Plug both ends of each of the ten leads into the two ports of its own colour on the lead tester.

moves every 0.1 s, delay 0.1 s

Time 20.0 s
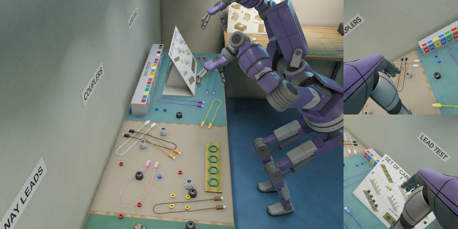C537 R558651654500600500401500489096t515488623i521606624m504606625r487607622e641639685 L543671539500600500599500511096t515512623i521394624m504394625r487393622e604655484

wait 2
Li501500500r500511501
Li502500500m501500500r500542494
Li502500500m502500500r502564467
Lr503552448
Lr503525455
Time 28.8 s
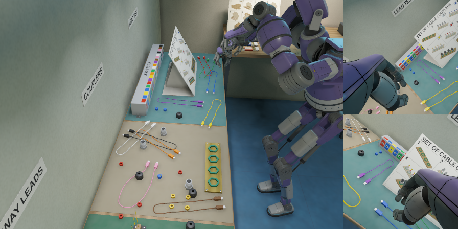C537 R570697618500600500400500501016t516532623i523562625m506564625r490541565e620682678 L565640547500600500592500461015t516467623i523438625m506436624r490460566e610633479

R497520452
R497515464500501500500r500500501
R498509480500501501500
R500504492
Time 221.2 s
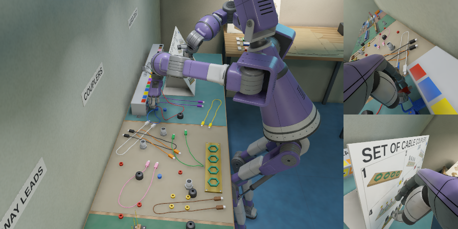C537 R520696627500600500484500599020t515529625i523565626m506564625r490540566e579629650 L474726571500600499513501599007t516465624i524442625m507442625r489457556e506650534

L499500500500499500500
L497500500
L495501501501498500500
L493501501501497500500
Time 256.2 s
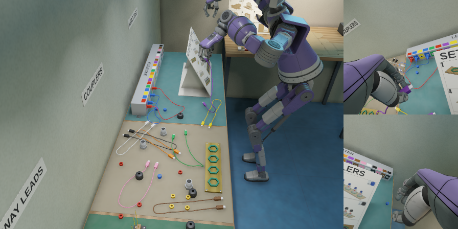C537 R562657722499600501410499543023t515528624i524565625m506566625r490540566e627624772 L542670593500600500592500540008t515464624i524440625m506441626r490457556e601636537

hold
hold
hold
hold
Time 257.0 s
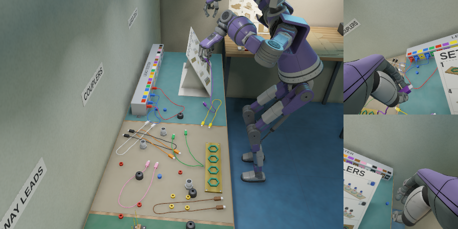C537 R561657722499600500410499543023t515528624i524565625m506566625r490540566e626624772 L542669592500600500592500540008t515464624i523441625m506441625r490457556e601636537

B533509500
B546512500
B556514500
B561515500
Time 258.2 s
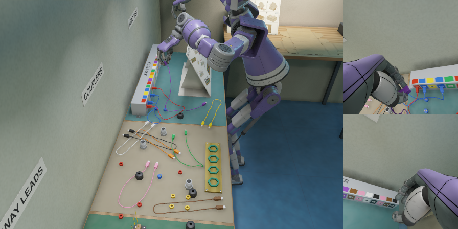C537 R510657714499600501410499544023t515528624i524565625m506566625r490540566e576624765 L491670585500600500592500540008t515464624i523441625m506441625r490457556e550636530

hold
hold
hold
hold
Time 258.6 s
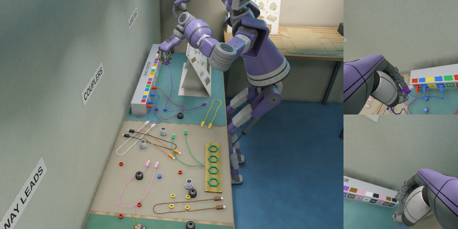C537 R511657714499600501410499543023t515528624i524565625m506566625r490540566e576624765 L492670585500600500592500540008t515464624i523441625m506441625r490457556e551636530

hold
hold
Lt500485495
hold
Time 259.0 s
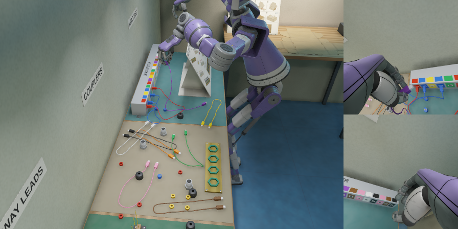C537 R511657714499600501410499544023t515528624i524565625m506566625r490540566e576624765 L492670585500600500592500540008t515464624i523441625m506441625r490457556e551636530

hold
L499506506500496500500t501483494m499510495
L497514513500491500500t501481493i499509497
L493526524500484500500m499511495
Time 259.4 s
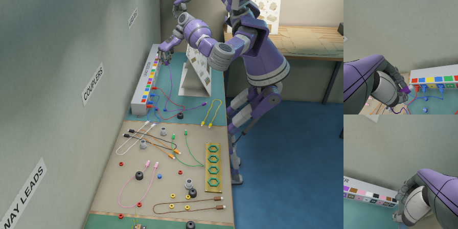C537 R511657714499600501410499544023t515528624i524565625m506566625r490540566e576624765 L491672587500600500589500545008t515464624i523441625m506442625r490457556e547637532

L490534533500477500500
L490540539500473500500e449501547
L490541540500473500500e453494553
L490541540500473500500e458490557
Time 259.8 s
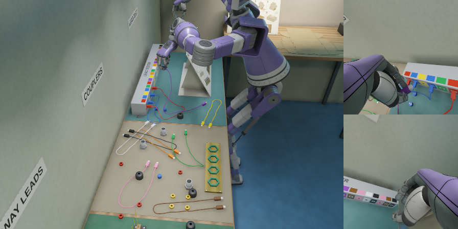C537 R511657714499600501410499544023t515528624i524565625m506566625r490540566e576624765 L487687602500600500568500573007t515464624i523441625m506442625r490457556e528637549

L490541540500472500500e463491561
L489541540500472501500e468496565
L489541539500473501500e475500564
L491541534500476500500e482512556
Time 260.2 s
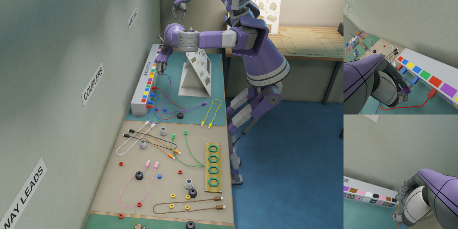C537 R511657714499600501410499544023t515528624i524565625m506566625r490540566e576624765 L483705618500600500536500593007t515464624i523441625m506442625r490457556e515636575

L493539528500480501500e488522546
L496536516501488500500e494525526
L498532507501495500500
L498528501
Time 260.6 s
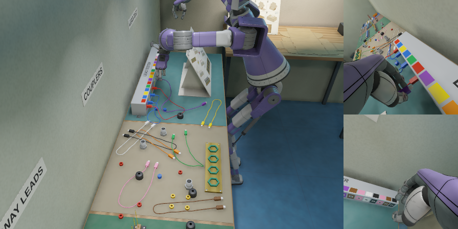C537 R511657714499600501410499543023t515528624i524565625m506566625r490540566e576624765 L481719626500600500516500599007t515464624i523441625m506442625r490457556e512644588

L498525501
L497516500
L497506500
L498500500
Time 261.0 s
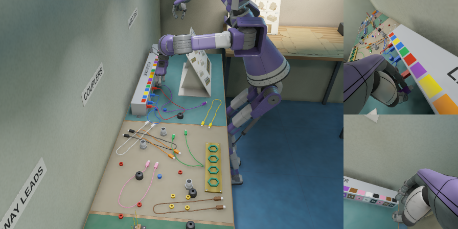C537 R511657714499600501410499544023t515528624i524565625m506566625r490540566e576624765 L480727626500600500516500599007t515464624i523441625m506442625r490457556e512649590

hold
hold
hold
L499500500
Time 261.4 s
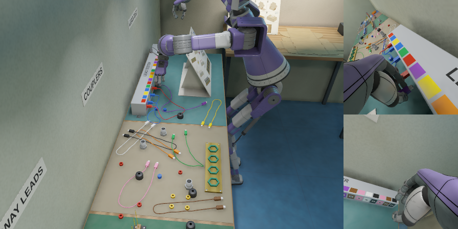C537 R511657714499600501410499544023t515528624i524565625m506566625r490540566e576624765 L480726626500600500517500599007t515464624i523441625m506442625r490457556e512649590

L497500500500499500500
L495500500500498500500
L494499500500497500500
L493499501
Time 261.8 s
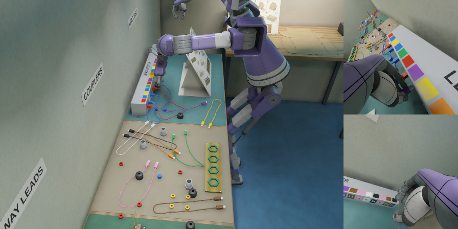C537 R511657714499600501410499544023t515528624i524565625m506566625r490540566e576624765 L478726626500600500514500599007t515464624i523441625m506442625r490457556e512649591

L494500501500499501500
L495501501500500505500
L496502500501500509500
L497502500501500509500
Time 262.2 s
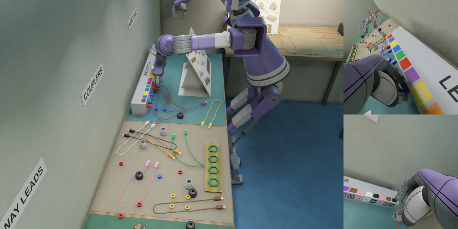C537 R511657714499600501410499543023t515528624i524565625m506566625r490540566e576624765 L476727627494600500513500599007t514464624i523441625m505442625r490457556e512649591

L497501500501500507500
hold
hold
hold
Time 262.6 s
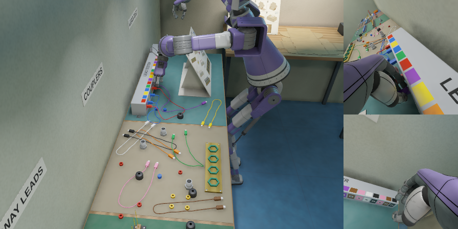C537 R511657714499600501410499543023t515528624i524565625m506566625r490540566e576624765 L476727626488599501513500599007t514464624i523441625m505442625r490457556e512650590

hold
hold
L496500501500500499500t503478491i498511496m500512494
L494499501500500498500t504474489i498513495m500514492
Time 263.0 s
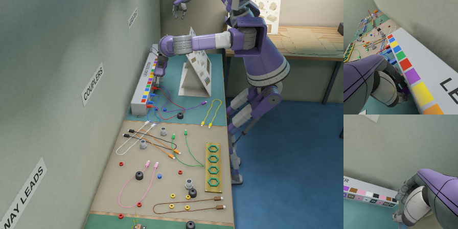C537 R511657714499600501410499543023t515528624i524565625m506566625r490540566e576624765 L476727626489599501513500599007t514464624i523441625m505442625r490457556e512650590

L491499501499500495500t504473489e500497507
L489498501499500493500e499497511
L490498502500500493500m499514493
L490498502500501496500
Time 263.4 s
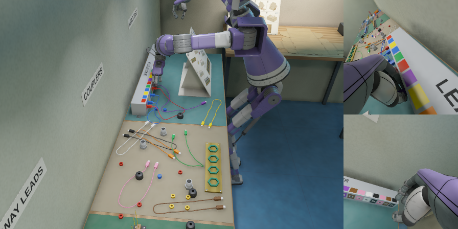C537 R511657714499600501410499543023t515528624i524565625m506566625r490540566e576624765 L474726627498600500512501599007t514464624i522442625m506442625r490457556e512649593

L491499501500501498500t505472487m499513494
hold
hold
Lt503479492i500509497m500510496
L494500500t501493498i500503499m500504499
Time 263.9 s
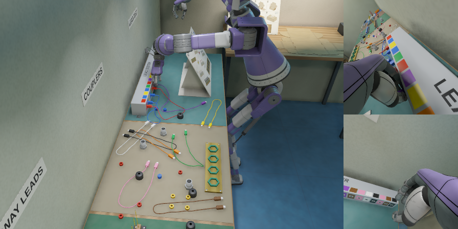C537 R511657714499600501410499543023t515528624i524565625m506566625r490540566e576624765 L474726627500600499512501599007t514464624i522441625m506442625r490457556e512649594

L497500499t500501500i500499500m500499500
L501500499t500501500i500499500
L505501498501500499500t500502500i500498500m500498500
L509503498501499499500t500502500i500498500m500498500
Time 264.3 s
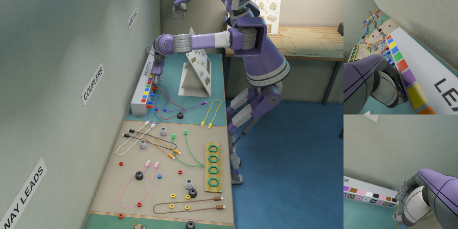C537 R511657714499600501410499544023t515528624i524565625m506566625r490540566e576624765 L475726627499600499513501599011t514466624i522440625m506440625r490457556e512649593

L509503499t500504500i500496500m500496500
L506502500500499500500i500497500
Lt501503500i501499500r500502505
Lr500501505
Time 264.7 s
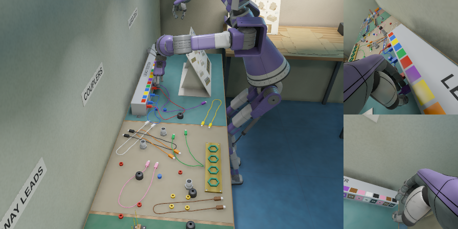C537 R511657714499600501410499544023t515528624i524565625m506566625r490540566e576624765 L478727626500600500511500599018t514470624i522436625m506436625r490457556e512650592

Li502500500r500500506
Lr500501506
hold
L499500500
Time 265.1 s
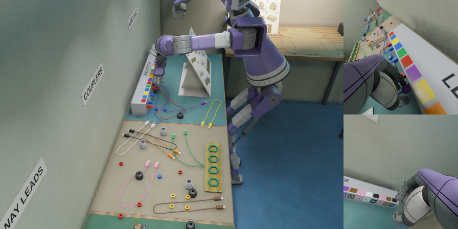C537 R511657714499600501410499544023t515528624i524565625m506566625r490540566e576624765 L478727626500600500511500599019t514470624i524436625m506436625r490459564e512650592

L497500500r500500501
Lr500500501
hold
hold
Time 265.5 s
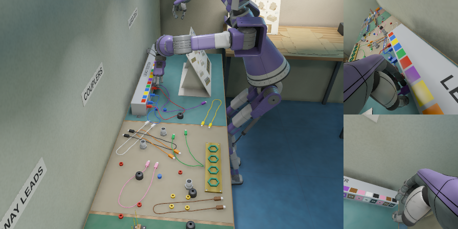C537 R511657714499600501410499544023t515528624i524565625m506566625r490540566e576624765 L477727626500600500511500599019t514470624i524436625m506436625r490460566e512650592

Lt504492500i498505500m498509497
hold
Li498505500m499509497
Lt502496500i499505500m500508497
Lt503494499i498505499m501508497
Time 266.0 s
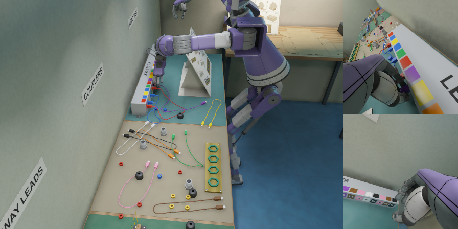C537 R511657714499600501410499543023t515528624i524565625m506566625r490540566e576624765 L477727626500600500511500599008t517465625i522440626m504444623r490460566e512650592

Lt504491499i498505500
Lt504488497i499505499
Lt504486496i500506499m500504498
Lt503486495i501510497
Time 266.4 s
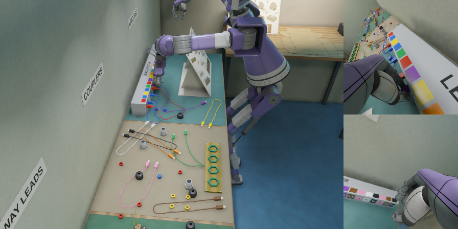C537 R511657714499600501410499544023t515528624i524565625m506566625r490540566e576624765 L477727626500600500511500599005t519465626i521441627m505448622r490460566e512650592

Li500510497
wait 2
L499500500
L497500500
L495500500
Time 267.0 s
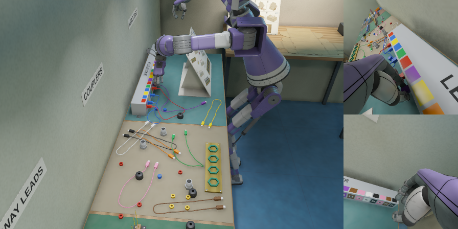C537 R511657714499600501410499543023t515528624i524565625m506566625r490540566e576624765 L477727626500600500511500599005t519465625i521442627m505448622r490460566e512650592

L493499500500500500500
L490499501
L489499501
L488499502
